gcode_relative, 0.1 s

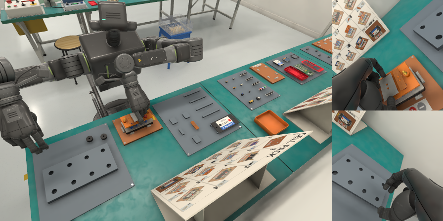R 524 -382 146, 0 0 -100, 100 0 0, 38, tips 15 20 125, 24 74 125, 6 73 125, -10 40 66, -21 39 59. L 504 -59 54, 0 2 -100, -100 0 0, 29, tips 16 -17 107, 16 -77 107, 6 -45 65, -10 -42 58, -22 -41 53. Base. Camera 960 -217 639, -55 37 -75, 50 86 5

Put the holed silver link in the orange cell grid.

T1 G91 G1 X0.0 Y0.0 Z0.0 A0.0 B0.0 C0.0 S37.9
T2 G91 G1 X-0.2 Y0.2 Z2.3 A0.0 B0.0 C0.0 S30.4
T2 M100 (middle) 0.0 0.5 2.5
T2 M100 (ring) 0.2 0.5 1.9
T2 M100 (little) -0.7 0.2 1.9
